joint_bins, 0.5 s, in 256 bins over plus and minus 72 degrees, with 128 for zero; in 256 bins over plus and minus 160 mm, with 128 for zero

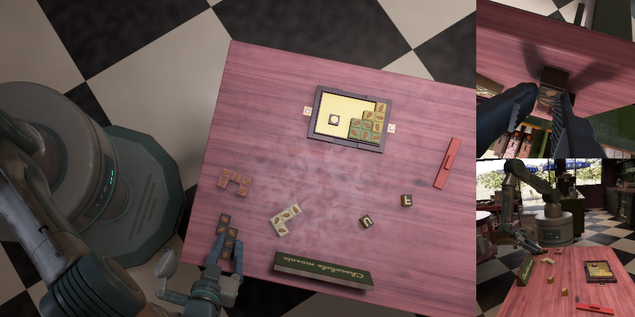R joints 28 54 109 -127 -60 16, 470 -41 25, 0 78 -62, -100 -1 -1, 23. Torso joints 249. Base. Camera 513 -49 1272, -5 16 -99, 96 28 -1

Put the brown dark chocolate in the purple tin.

126 118 134 132 127 133 51 128 128 128 128
